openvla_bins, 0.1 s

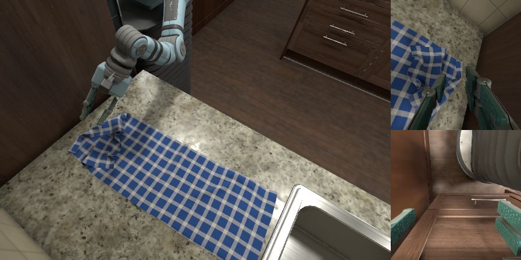R -571 -427 1217, -3 53 85, 82 49 -28, 120. L -284 -41 609, -56 75 36, -83 -45 -33, 32. Camera 1527, 3 -53 -85

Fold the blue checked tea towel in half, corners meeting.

128 128 128 128 128 128 255 128 128 128 128 128 128 69
